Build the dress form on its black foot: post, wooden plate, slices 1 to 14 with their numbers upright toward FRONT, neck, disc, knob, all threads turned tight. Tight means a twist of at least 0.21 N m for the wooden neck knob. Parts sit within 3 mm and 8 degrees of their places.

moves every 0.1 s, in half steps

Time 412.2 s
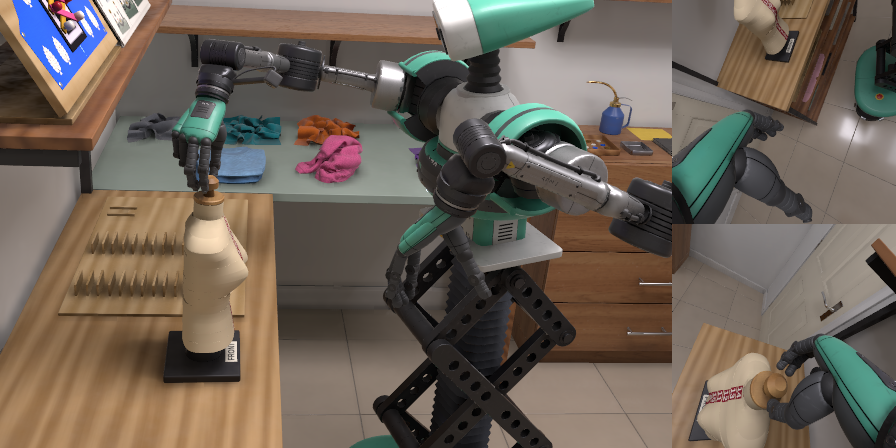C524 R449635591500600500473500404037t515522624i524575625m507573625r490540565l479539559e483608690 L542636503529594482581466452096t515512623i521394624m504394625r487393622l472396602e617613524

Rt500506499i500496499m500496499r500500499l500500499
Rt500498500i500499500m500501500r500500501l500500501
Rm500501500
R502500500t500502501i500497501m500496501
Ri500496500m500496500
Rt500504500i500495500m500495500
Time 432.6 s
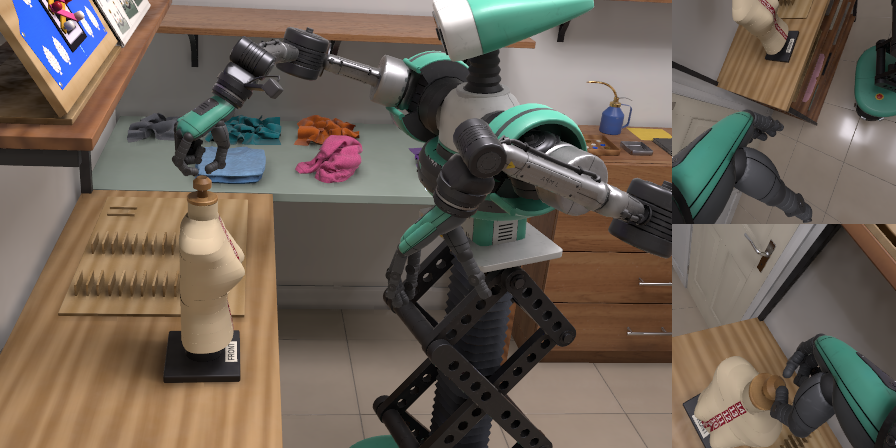C524 R446634591499600499418499443004t518533607i518561608m506544575r490540566l479539559e486600687 L542636503529594482581466452096t515512623i521394624m504394625r487393622l472396602e617614524

hold
hold
hold
hold
hold
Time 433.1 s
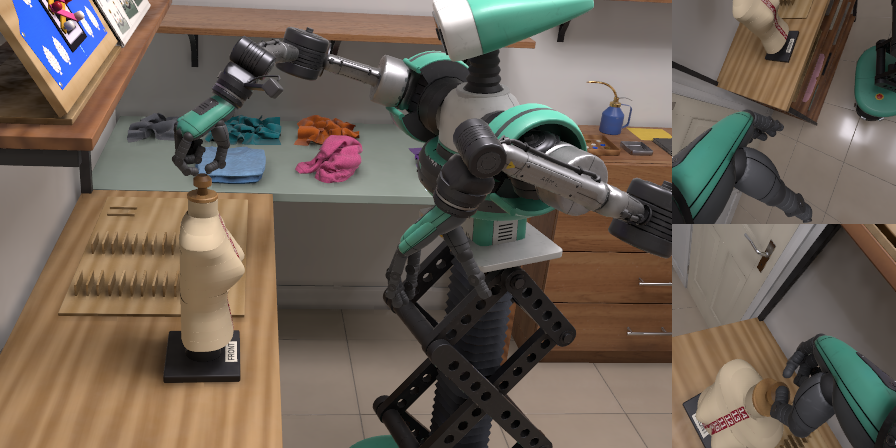C524 R446634591499600499418499443004t518533607i518561608m506544575r490540566l479539559e486600687 L542636503529594482581466452096t515512623i521394624m504394625r487393622l472396602e617614524

hold
Rt500499500i500501500
Rt499493500i499507500
Rt499488501i499512500
Rt499488501i499513500
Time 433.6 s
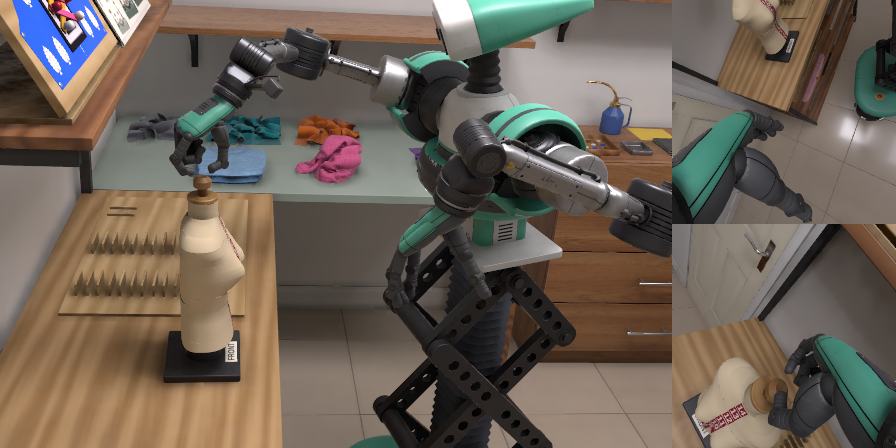C524 R446634591499600499418499443017t517524607i517569608m506543575r490540566l479539559e486600687 L542636503529594482581466452096t515512623i521394624m504394625r487393622l472396602e617614524

Rt499491501i499508500
Rt499496499i499504500
hold
hold
hold
